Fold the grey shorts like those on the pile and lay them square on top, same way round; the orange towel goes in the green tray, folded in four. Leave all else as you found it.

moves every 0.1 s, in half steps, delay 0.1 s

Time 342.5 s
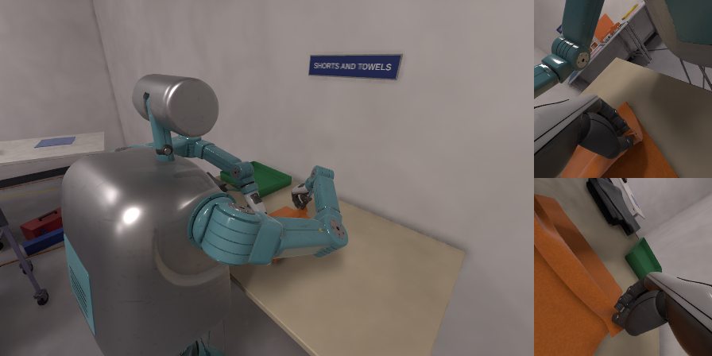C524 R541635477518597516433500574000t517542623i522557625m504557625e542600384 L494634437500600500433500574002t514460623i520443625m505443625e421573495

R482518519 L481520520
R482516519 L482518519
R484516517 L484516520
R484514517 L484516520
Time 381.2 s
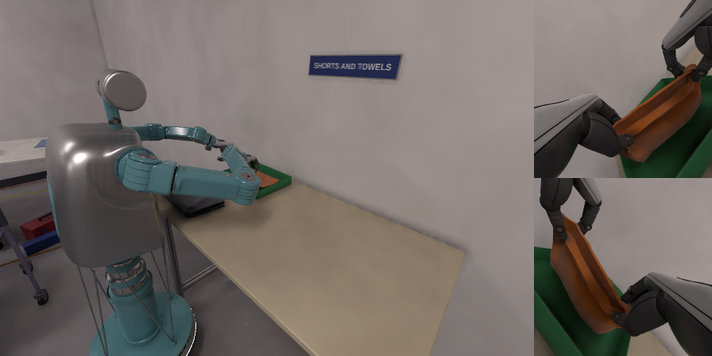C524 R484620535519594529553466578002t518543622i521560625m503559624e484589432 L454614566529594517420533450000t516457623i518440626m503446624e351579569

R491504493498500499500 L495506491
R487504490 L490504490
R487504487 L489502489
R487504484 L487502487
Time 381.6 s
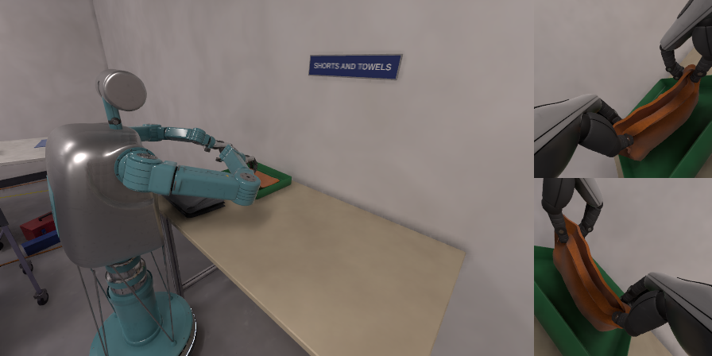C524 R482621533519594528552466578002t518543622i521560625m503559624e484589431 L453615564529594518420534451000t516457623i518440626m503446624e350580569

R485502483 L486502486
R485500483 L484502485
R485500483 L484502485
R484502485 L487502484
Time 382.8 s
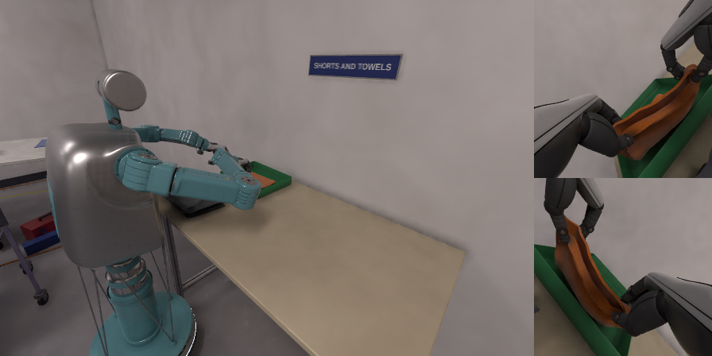C524 R475621526519594528552466578002t518543622i521560625m503559624e485591427 L447616557529594518420534451000t516457623i518440626m503446624e347582569

R508498506 L506498505
R509498507 L508498509
R513498510 L511498511
R513498513 L511500511
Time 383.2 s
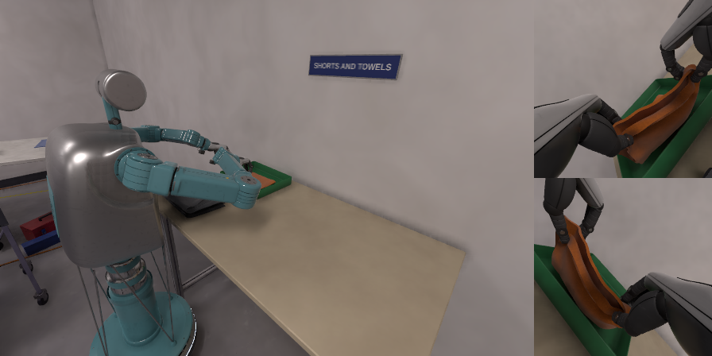C524 R477621528519594528553466578002t518543622i521560625m503559624e485590428 L448615559529594518420534451000t516457623i518440626m503446624e348582569

R514498514 L513500513e507492501
R516498515 L514498514
R518498516 L516496515
R519498518 L518498516
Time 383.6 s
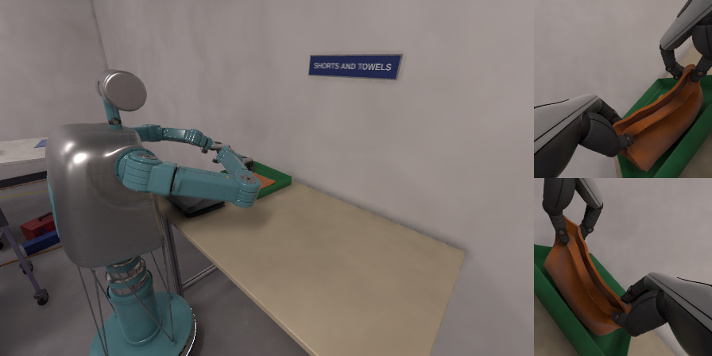C524 R480621531519594528552466578002t518543622i521560625m503559624e484590430 L451615562529594518420534450000t516457623i518440626m503446624e349581569

R519498518 L518498519
R521498519 L518498519
R514498514 L513498513
hold
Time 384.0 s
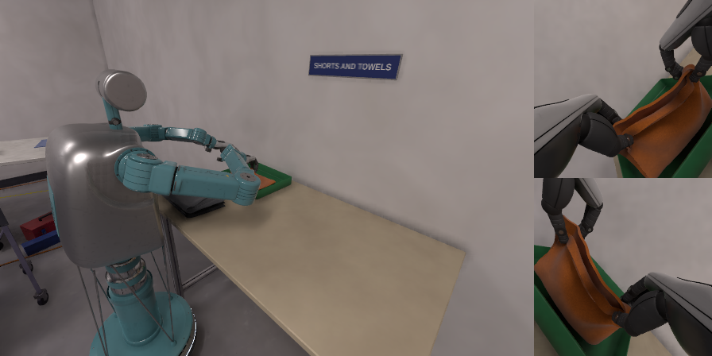C524 R484620535519594528552466578002t518543622i521560625m503559624e484589432 L455615565529594518420534450000t516457623i518440626m503446624e351580569

hold
hold
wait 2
R505502504 L503502505
R509504507 L508504509
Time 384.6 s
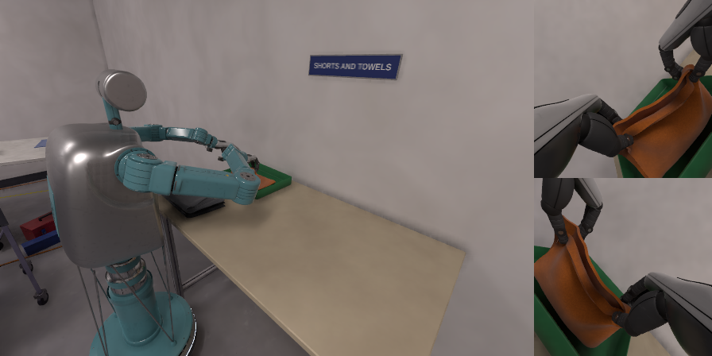C524 R485620536519594528552466578002t518543622i521560625m503559624e484589433 L456615566529594518420534451000t516457623i518440626m503446624e352580569

R511506509 L513506513
R510506510 L512506514
R511506511e499494507 L513506513
R511506511502500501500 L513508513
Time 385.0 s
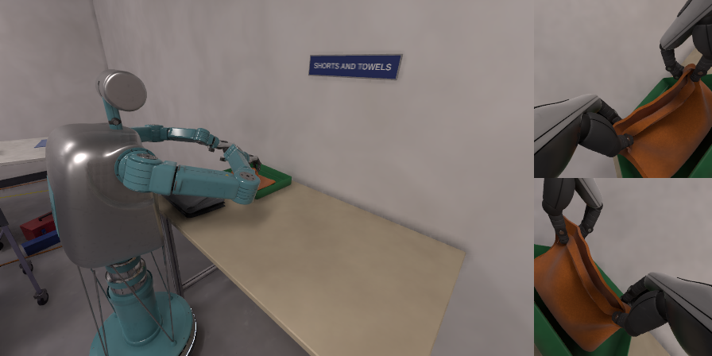C524 R487621537519594528552466578002t518543622i521560625m503559624e483589434 L458616568529594518420534451000t516457623i518440626m503446624e353581568

R513506510 L514510514502498501500
R513508510 L514510514
R513508513 L513510516
R513508513499500502500 L515512517
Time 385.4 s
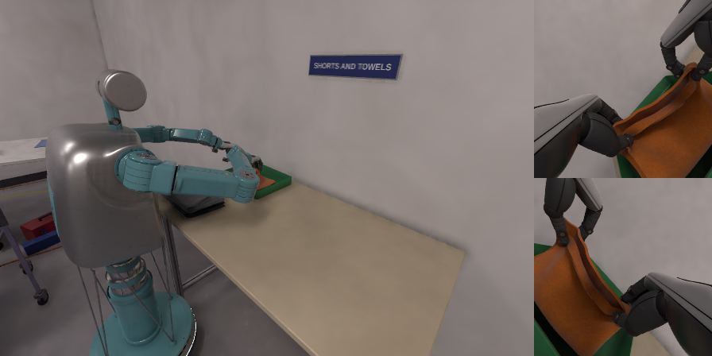C524 R489623540519594528553466578002t518543622i521560625m503559624e483589435 L461618571528594519420534450000t516457623i518440626m503446624e356582567

R513510513 L515514517499500502500e514496496
R514510511497500500500 L516514515
R514512511 L514514514499500502500
R514512514499500502500 L514518514498500503500
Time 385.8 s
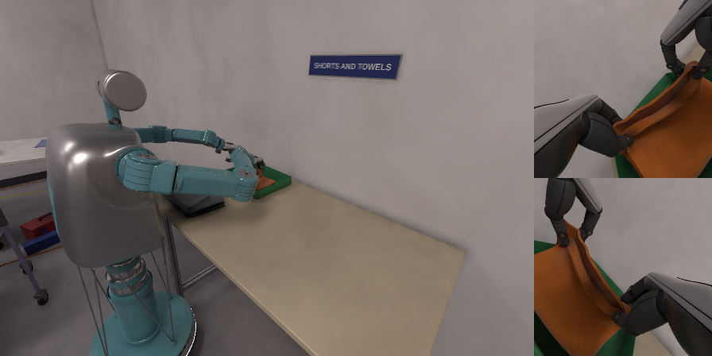C524 R492625543518595527553467578002t518543622i521560625m503559624e482589438 L464621575528594518420533450000t516457623i518441626m503446624e359582566

R513514513498500503500 L516518515
R513514513 L516518515499500502500
R513514513497500500500 L514518514499500502500
R513514513 L514518514500500503500
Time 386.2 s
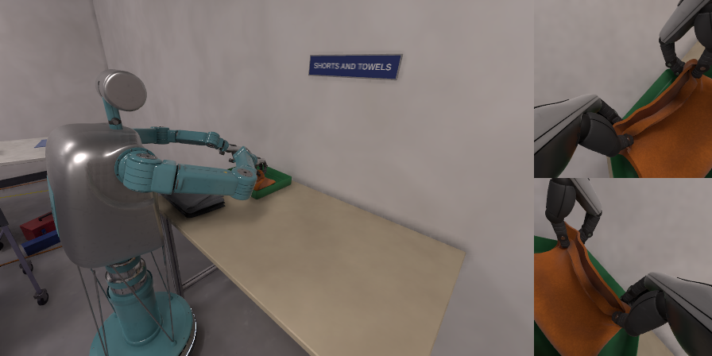C524 R495628546517595526553469579002t518543622i521560625m503559624e480589441 L468624578526595516419531450000t516457623i518441626m503446624e362583564

R516514512499500502500 L516518515500500503500
R514514511498500503500 L516516515498500503500
R513512513 L515516517498500503500
R513512513497500500500 L513516516
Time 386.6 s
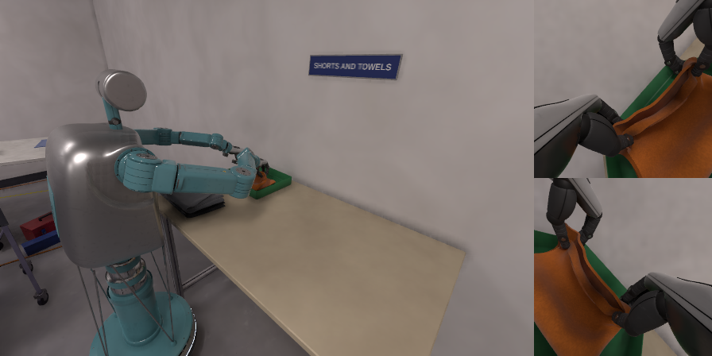C524 R498631548515596524554472579002t518543622i521560625m503559624e479590444 L471629581524596515419528449000t516458623i518441626m503446624e366584562

R513512513496500502500 L514516514498500503500
R514512511 L514516514
R513510510497500500500 L514514514500500503500
R513512510496500502500 L513516513499500504500
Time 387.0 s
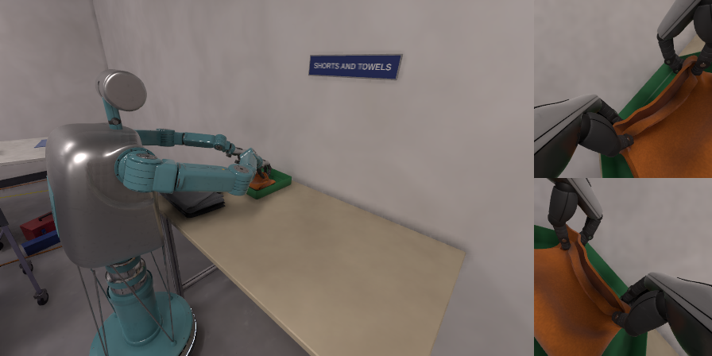C524 R501634551514597522554474580002t518543622i521560625m503559624e476589448 L474632584522597514418526449000t516458623i518441626m503446624e371584559

R511510511 L512514514
R511508511499500502500 L513512513499498502500
R510508510496500502500 L511512511498500503500
R511508509 L510512510
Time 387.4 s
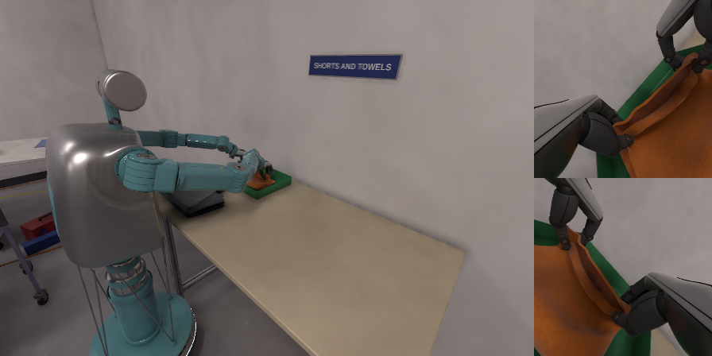C524 R503636553513597520554476581002t518543622i521560625m503559624e474589452 L477635587520597513418524448000t516458623i518441626m503446624e376585556

R509508507499500502500 L510510510500500503500
R509508507499500502500 L508510509
L505504507499498502500
L502502504
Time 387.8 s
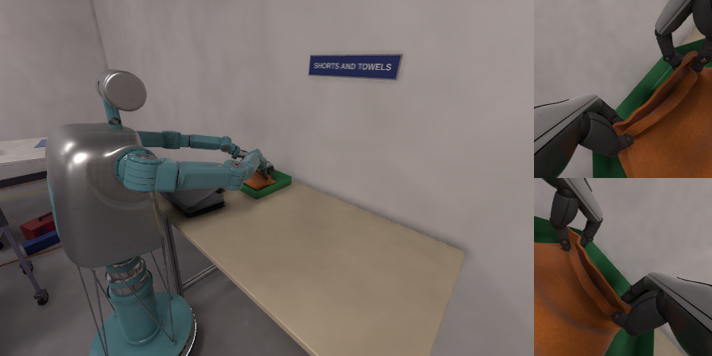C524 R505638555511598518554479581002t518543622i521560625m503559624e471588456 L479638589518598512417522449000t516458623i518441626m503446624e380585552

hold
hold
R502500504 L503500502501502498500
R503498510501502498500t499514494i499486495m501494498 L506498505t502482492i502517493m501505497
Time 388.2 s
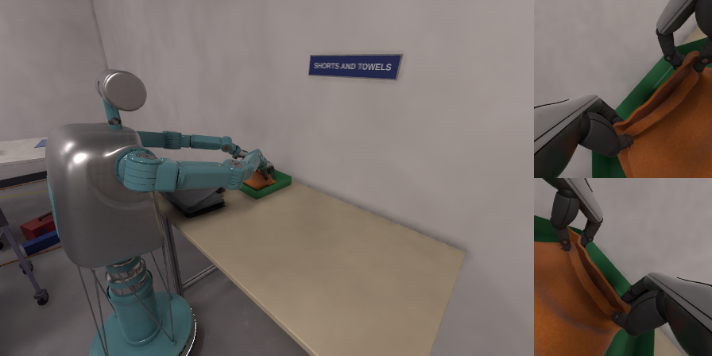C524 R505638555511598518554479581002t518543622i521560625m503559624e471588456 L479638589518598511417521448000t516458623i518441626m503446624e382585551

R501496511t498499500i499496498m501500500 L508498503501500498500t500499499i502505498m501497500
R501496508501500498500t497490502i500501500m501502501 L509498502502500497500t499506501i502502499m501496501
R499496507502500497500t497483502i500508500m500508500 L507500501504500495500t498513501i500495499m501490501
R498498506505500497500t497488502i500504500m500504500 L504500501504500495500t498509501i500499499m500496500
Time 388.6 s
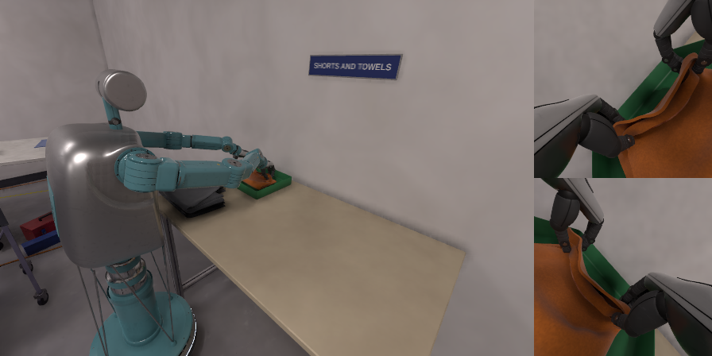C524 R506637557513597518555478581006t517539623i521560625m504561625e469588458 L481637590519597512417523449005t517461623i521440626m504442625e383585550

R496500505507500495500t498488501i500507500m500507500 L503500500504500495500t498512500i500493499m500492500
R499500502507500495500t500497500i500502500m500502500 L501500498503500492500t499504500i500497500m500498500
R499500502507500495500t500494500i500507500m500507500 L500500497505500491500t500506500i500493500m500493500
R499500502509500495500t500499500i500502500m500502500 L498500499505500491500t500501500i500497501m500497500
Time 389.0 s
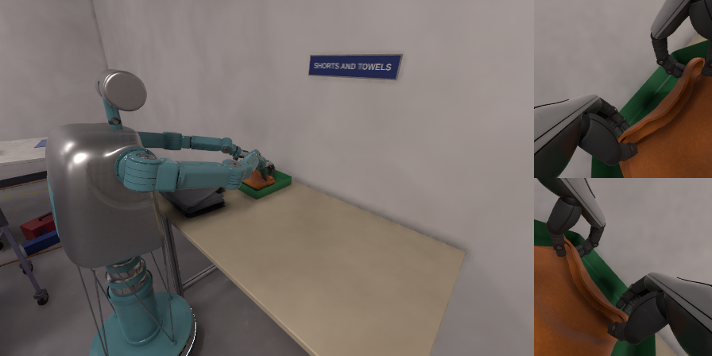C524 R505637558516596522554473579027t515525624i521567625m504567625e470589457 L482637590524596515418528449023t515473624i521435625m504435625e382586551

R500500503511500493500t500494500i500506500m500507500e507504488 L501500498505500491500t500507500i500492500m500492500e487502510
R503500502511500493500t500498500i500502500m500502500 L503500500506500489500t500502500i500498500m500498500
R508496506512500491500t500493500i500507500m500507500 L508498503509500489500t500507500i500493500m500493500
R511498509515500491500t500498500i500502500m500501500 L508498509507500488500t500502500i500498500m500498500
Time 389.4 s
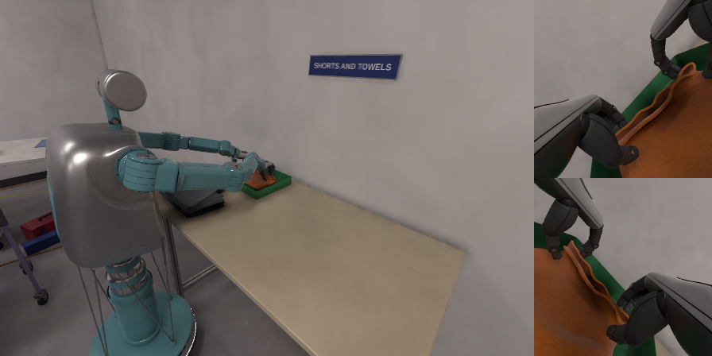C524 R506637559520593529553464577036t515521624i521572625m504573625e471590455 L482637590530593519421536451034t515477624i521429625m504428625e378587553

R514496511515500491500t500493500i500507500m500506500 L511496511508502486500t501508500i500493500m500493500
R516496512513500490500t500498500i500502500m500502500 L511498511508500486500t501511500i500489500m500490500
R514498511512500491500t501493500i500507500m500507500 L510500510506500489500t500511500i500489500m500489500
R513500510509500495500t501498500i500501500m500502500 L511500509505500491500t500501500i500499500m500499500
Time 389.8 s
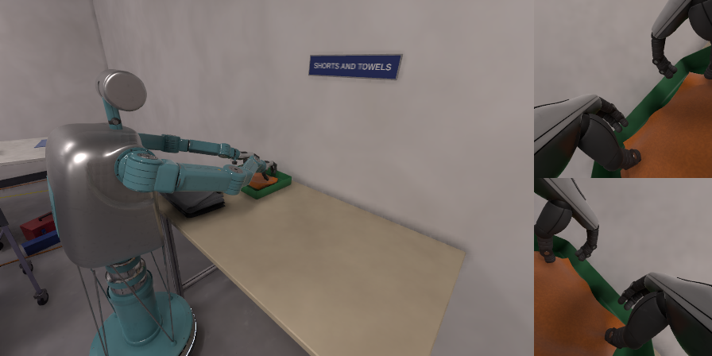C524 R509636562527588538550453573047t515516624i521578625m504578625e470593455 L485636592539589525425546453047t515484624i521422625m504422625e378590552

R514500511507500495500t500493500i500506500m500506500 L511498509505500494500t500502500i500499500m500498500
R514500511507500495500t500498500i500501500m500501500 L510498510505500494500t500502500i500499500m500499500
R513500510507500495500t500494500i500506500m500505500 L511500511505500494500m500497500
R513500510507500495500t500498500i500502500m500502500 L510500510503500492500
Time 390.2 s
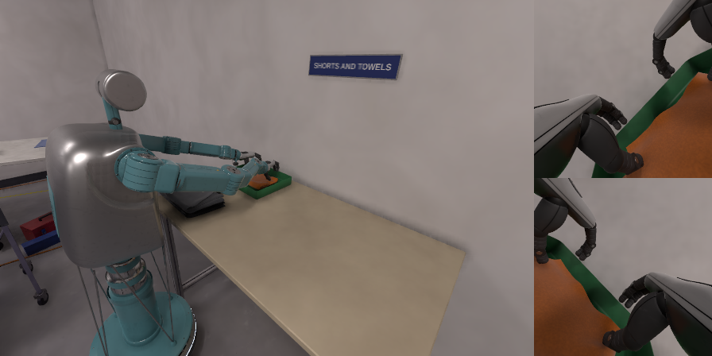C524 R512635564530585544548447570057t515511624i521582625m504583625e467594457 L487636595544586528427552455057t515489624i521417625m504417625e381592549

R514500508507500495500t500497500i500503500m500503500 L510498510503500492500
R512500507505500497500 L508500509505500494500
R511498506505502497500 L509500507505500494500
R508498506507500495500 L508500506505500494500
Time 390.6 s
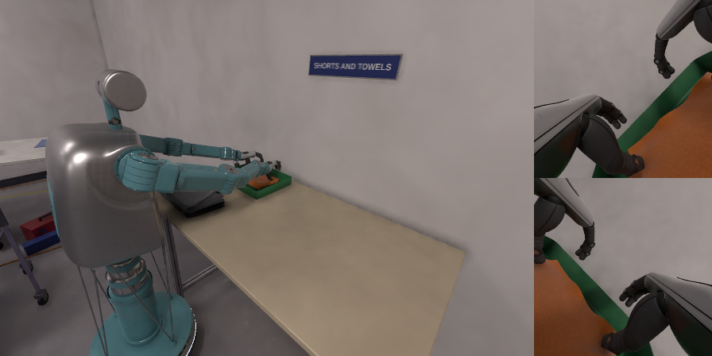C524 R515635566532582547546443568062t515508624i521585625m504585625e464595461 L489636597548582530430557457061t515491624i521416625m504415625e384593545

R506500505507500495500 L505498504503500492500
R505500504507500495500 L503500502503500492500
R504500501505500497500 L500500503504500495500
R503498500504500498500 L502496501502500497500
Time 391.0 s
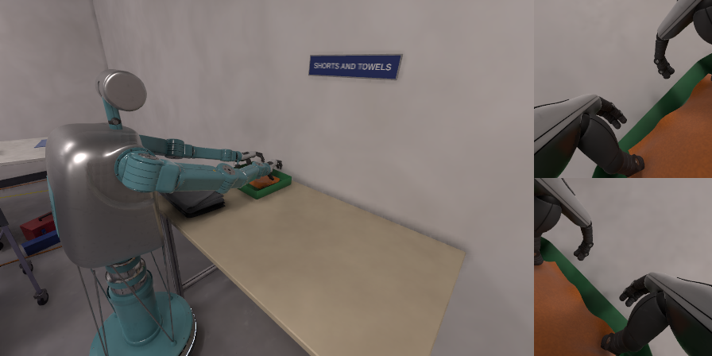C524 R516635568535578551544438565063t515508624i521586625m504586625e460596463 L490635598552579532433561459061t515491624i521416625m504415625e387594541

R501490498 L499490504
R500486500 L498488499t500499500
R498482499 L498482499
R498480499 L497482498
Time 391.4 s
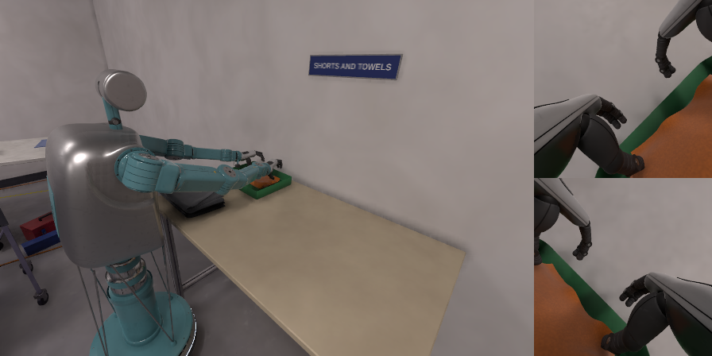C524 R517633568536577552544436564063t515508624i521586625m504586625e461596462 L491634598553578533434563459061t515491624i521416625m504415625e386595542

R497478498 L497478498
R497480498 L498480496
R497488498 L498488499
hold
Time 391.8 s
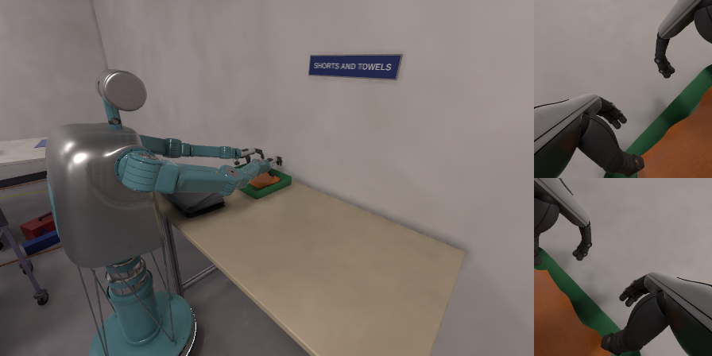C524 R516629567536577553544436564063t515508624i521586625m504586625e465596459 L490629597553578533434563459060t515490624i521416625m504415625e382594547

hold
hold
R499482492496498502500t500499500i500501500m500501500 L490480497498500503500t500502500i500498500m500499500
R496464482491496505500t500498500i500503500m500503500 L479462494495502509500t500503500m500498500
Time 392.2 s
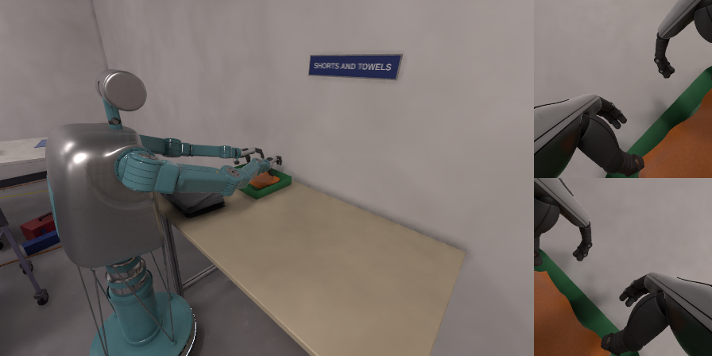C524 R516628567536577552544437564063t515508624i521586625m504586625e466596458 L490629597553578533434562459060t515490624i521416625m504415625e381594547

R495454473488496509500t500497500 L473456492494504511500t500504500i500497500m500497500e461452553
R494456472488496509500e546450465 L471456492493504512500t500502500m500498500e463448547
R494458469485494509500t500497500i500503500m500503500e540446465 L465458493492504514500t500504500i500496500m500496500
R494458465484494510500 L463458491492506514500t500502500i500498500m500498500
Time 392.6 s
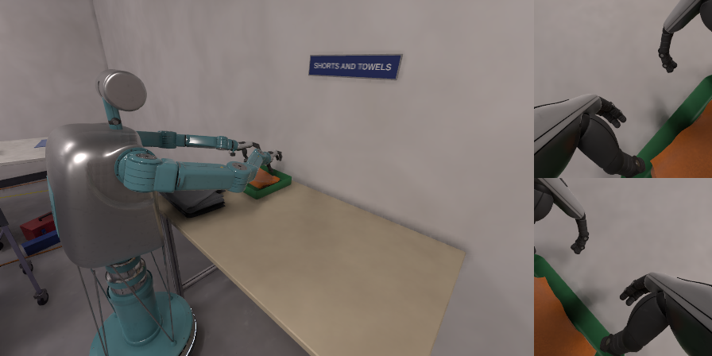C524 R515619561530583546545445570068t515505624i521588625m504588625e475588451 L484619596547583528428555458066t515494624i521413625m504413625e373586557

R494460462487494510500t500496500i500503500m500504500 L459460491492506514500t500505500i500496500m500495500
R493466457488492509500t500497500i500502500 L456464491492506514500t500502500i500498500m500498500
R494468452488492506500t500497500i500503500m500503500 L451468492493506512500t500504500i500496500m500496500
R494468449489492504500t500497500i500503500m500502500 L447468493496508512500i500498500m500498500
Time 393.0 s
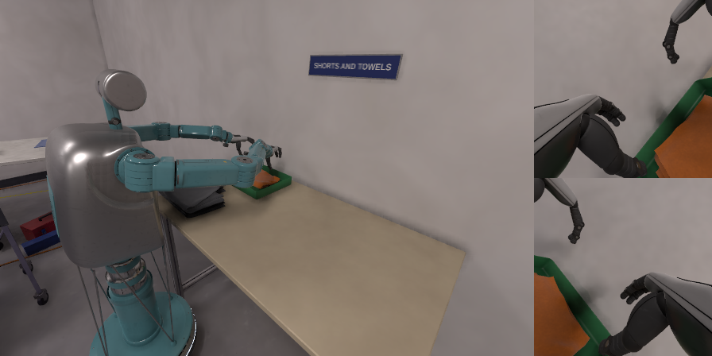C524 R513611552523589539544455578075t515502624i521592626m504592625e482579443 L474611593540589522421545458074t515497624i521409625m504409625e364577564

R493470444491492505500t500498500 L441470494497508510500t500503500i500497500m500497500
R494470439489492507500t500498500i500502500m500502500 L437470496495508509500t500502500i500498500
R495470435488492506500 L433470495494508511500t500502500i500498500m500498500
R495472432488492506500t500498500i500502500m500503500e516468441 L430472495496508512500t500502500i500498500m500498500e439466516
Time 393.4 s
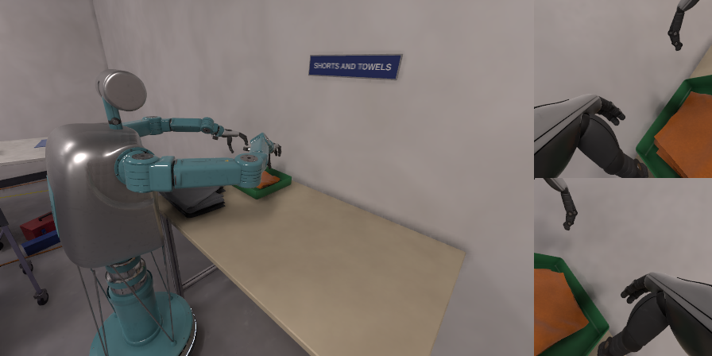C524 R512605539517593534541462583081t515499624i521595626m504594625e487573432 L461605592534592517416538462080t515501624i521406625m504406625e352571569

R495474429488490506500e513468439 L426474497496508512500t500502500m500498500
R494476427488490506500t500498500i500502500m500502500 L424474499493508512500t500502500i500498500m500498500
R495478425488492506500 L423476498494508511500m500498500
R495478425489492507500t500498500i500502500m500502500 L423478498496508512500t500502500i500498500m500498500
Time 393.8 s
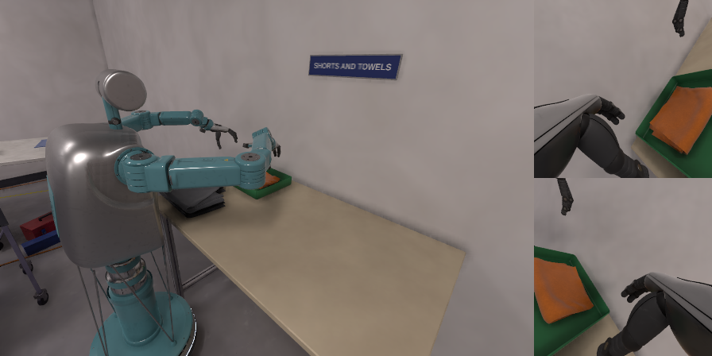C524 R510599523512596526536471589085t515497624i521597626m504597625e490567418 L444599591527596512411530466084t515503624i521403625m504404625e339565572

R494478427491492505500 L423480498496508512500
R494482427489492504500t500498500i500502500m501502500 L424480496494508511500t500502500i500498500m500498500
R493484428488492506500 L425482495494506511500
R491484431491492505500t500498500i500502500m500502500 L427484493496506512500t500502500i500498500m500498500
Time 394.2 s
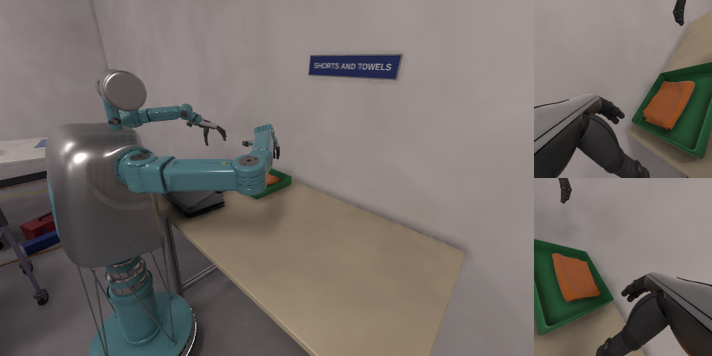C524 R509596507508598519531479593090t515494624i521599625m504599625e490565405 L427596589520598507407521470089t515505624i521401625m504402625e325562572

R489486433492494504500 L429486493498506509500m500498500
R489488433493496502500t500498500i500501500m500502500 L431488491498504506500t500502500i500498500m500498500
R488490434 L431488491496502505500
R487490436496496502500i500501500m500502500e483490444 L433488491498502506500t500501500i500499500m500498500
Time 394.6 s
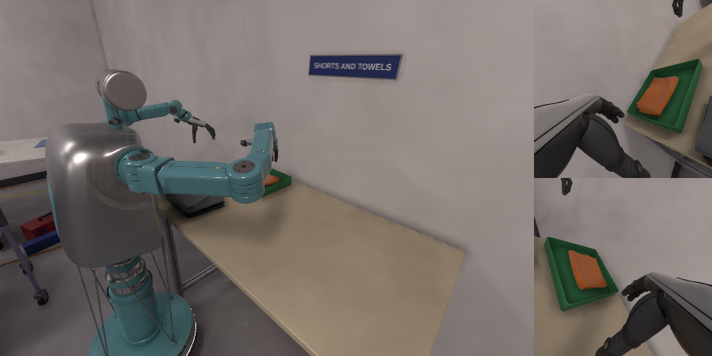C524 R506593492505599515528484595094t515492624i522601625m504601625e489564393 L411593587515599505405516473093t515508624i521399625m504399625e312562570

R488490437496496502500e483494448 L437490489499502504500
R489490440496498502500t500499500i500502500m500502500e481498450 L437492489499502504500t501501500i500499500m500498500
R487494442496498502500 L440492488498502503500
R488494444494496501500t501499500m500502500 L442492490498502503500t500502500i500499500m500498500
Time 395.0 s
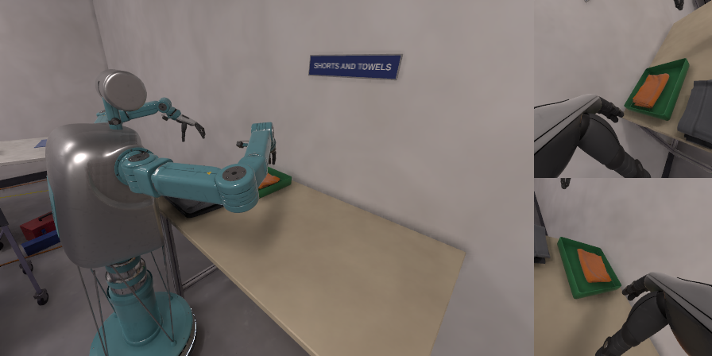C524 R503591478504599513526487596096t515491624i522603625m504602625e485563381 L397591584512599504404513475096t515509624i522397625m504398626e300563565

R487496449m500501500 L445496489499502504500
R489496453496498502500t500499500i500502499m500501500 L449496490499502504500i500499500
R490496454496498502500m500501500 L453496488499502504500
R489498459496498502500 L457498489499502504500
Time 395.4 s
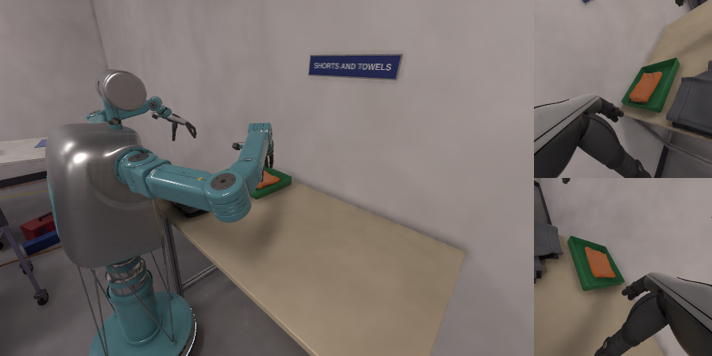C524 R501590467503599510524490596096t515490624i521601626m504604625e480563372 L385589582510599503404511476096t515510624i522397625m504396626e291564560

R494498475 L474498495
Ri500504499
hold
R500502500
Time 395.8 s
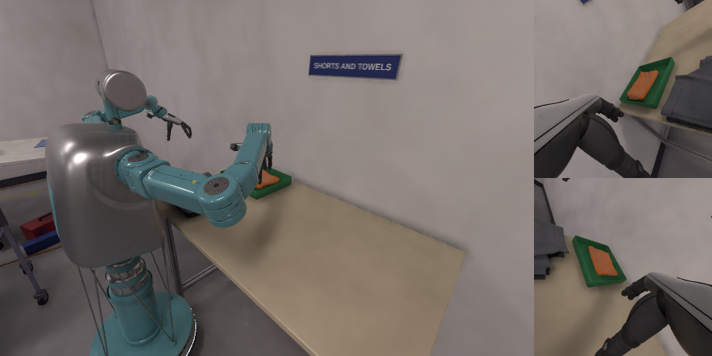C524 R500589463502600509524491597096t515490624i521601626m504604625e478564368 L381589581509600503403509476096t515510624i521397625m504396626e287564557

hold
R500500500
hold
hold
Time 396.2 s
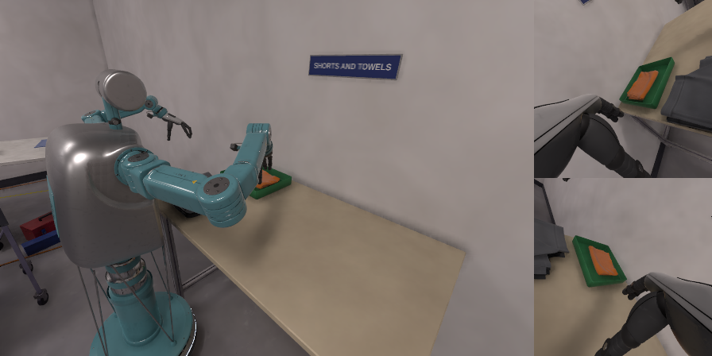C524 R500590463502600509524491597096t515490624i521604625m504604625e478564368 L381589581509600503403509476096t515510624i521397625m504396626e287564558

hold
hold
hold
hold
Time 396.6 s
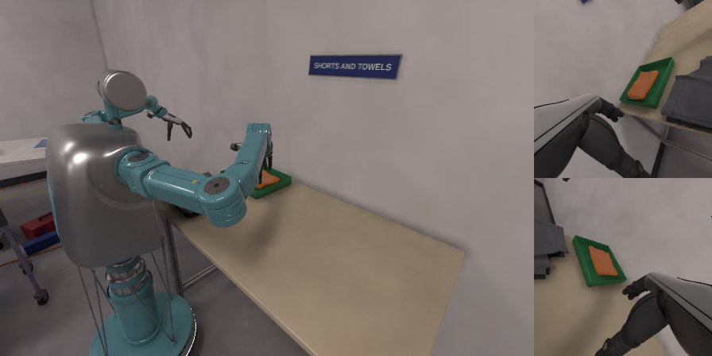C524 R500589463502600509524491597096t515490624i521604625m504604625e478564368 L381589581509600503403509476096t515510624i521397625m504396626e287564558

hold
hold
hold
hold
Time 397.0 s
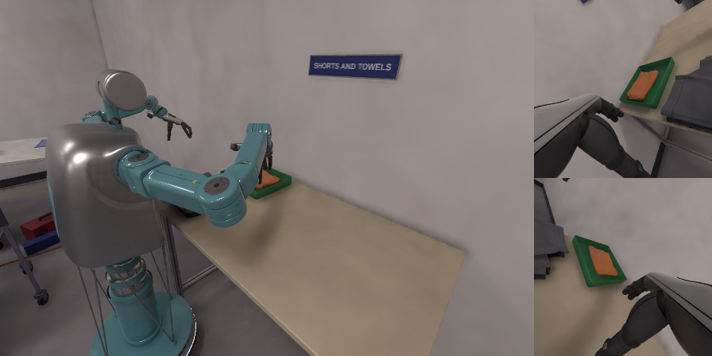C524 R500589463502600509524491597096t515490624i521604625m504604625e478564368 L381589581509600503403509476096t515510624i521397625m504396626e287564558

done
